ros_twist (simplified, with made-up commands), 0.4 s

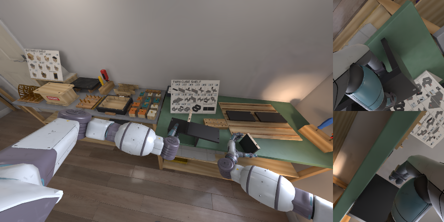R 583 -457 63, 32 -95 3, 95 32 0, 119, tips 21 -14 151, 30 129 153, 6 130 154. L 605 23 125, 98 -18 0, 0 0 100, 10, tips 22 -41 153, 30 -71 154, 5 -71 153. Base. Camera 129 14 756, 70 12 -71, 17 -99 0

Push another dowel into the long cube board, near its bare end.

right_twist: {linear: {x: -0.016, y: 0.046, z: 0.015}, angular: {x: 0.00, y: 0.00, z: 0.00}}
right_gripper: {position: 0.119}
right_thumb: {thumb_x: 0.000, thumb_y: 0.000, thumb_z: 0.000}
right_index: {index_x: 0.000, index_y: 0.000, index_z: 0.000}
right_middle: {middle_x: 0.000, middle_y: 0.000, middle_z: 0.000}
left_twist: {linear: {x: 0.000, y: 0.000, z: 0.000}, angular: {x: 0.00, y: 0.00, z: 0.00}}
left_gripper: {position: 0.000}
left_thumb: {thumb_x: 0.000, thumb_y: 0.000, thumb_z: 0.000}
left_index: {index_x: 0.000, index_y: 0.000, index_z: 0.000}
left_middle: {middle_x: 0.000, middle_y: 0.000, middle_z: 0.000}
cmd_vel: {linear: {x: 0.000, y: 0.000}, angular: {z: 0.000}}
